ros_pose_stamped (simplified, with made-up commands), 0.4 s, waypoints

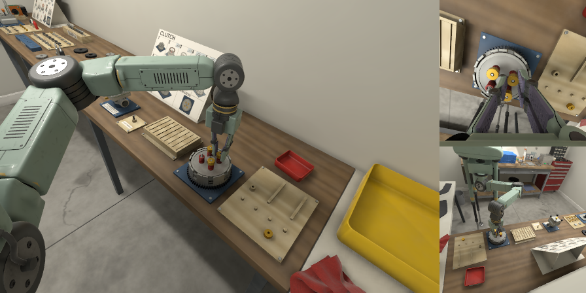R 714 96 105, 0 -1 -100, 45 -89 0, 20. Base. Camera 378 -246 547, 52 54 -66, 76 -64 8
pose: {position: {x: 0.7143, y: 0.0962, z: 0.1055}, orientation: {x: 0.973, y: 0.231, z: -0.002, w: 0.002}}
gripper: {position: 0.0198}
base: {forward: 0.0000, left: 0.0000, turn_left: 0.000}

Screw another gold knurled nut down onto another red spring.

pose: {position: {x: 0.7159, y: 0.0954, z: 0.1054}, orientation: {x: 0.991, y: -0.132, z: 0.002, w: 0.001}}
gripper: {position: 0.0299}
base: {forward: 0.0001, left: 0.0000, turn_left: 0.000}
